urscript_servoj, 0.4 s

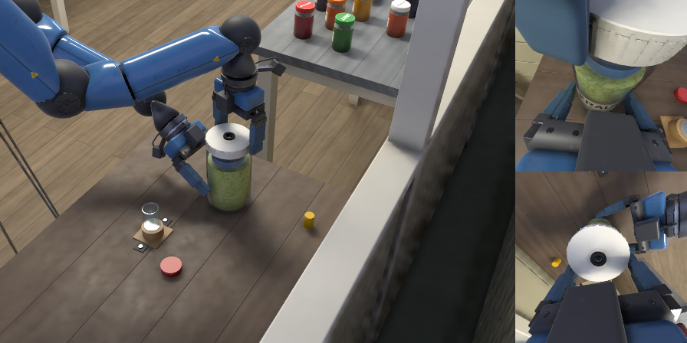R joints -6 23 81 0 -104 159, 568 -167 163, 0 0 -100, -45 89 0, 94. L joints -34 13 55 50 -20 -59, 529 -155 50, 52 -66 -54, -79 -61 -1, 90. Torso joints 803. Base. Camera 298 -1091 916, 24 71 -66, 96 -29 3
servoj([-0.1000, 0.3943, 1.4198, -0.0004, -1.8142, 2.7756]) # right
rq_move(0) # right
servoj([-0.5908, 0.2327, 0.9642, 0.8786, -0.3452, -1.0335]) # left
rq_move(10) # left
set_torso([0.803])
set_base([0.000, 0.000, 0.0000])

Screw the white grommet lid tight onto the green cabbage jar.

servoj([-0.1200, 0.3941, 1.4264, -0.0005, -1.8207, 2.4516]) # right
servoj([-0.5906, 0.2347, 0.9611, 0.8811, -0.3467, -1.0365]) # left
rq_move(33) # left
set_base([0.000, 0.000, -0.0001])
